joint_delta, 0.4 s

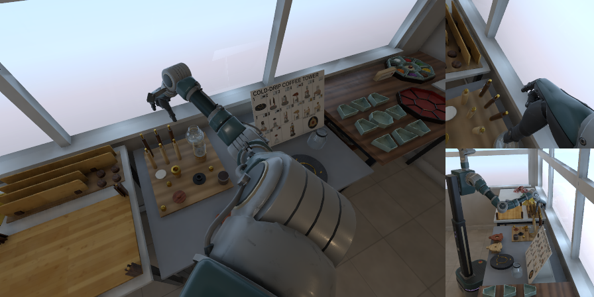R joints 23 41 8 78 41 -72 -9, 582 -475 254, 0 1 -100, 100 -10 0, 68, tips 15 -10 123, 15 103 124, 6 43 75, -10 40 66, -21 38 60. Torso joints 811. Base. Head -61 53. Camera 89 -71 804, 29 -53 -80, -88 -48 0

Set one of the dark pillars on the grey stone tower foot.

R501494494473488526495470t500522501i500478501m500500500r499500500l500500499 B500500500 E501500
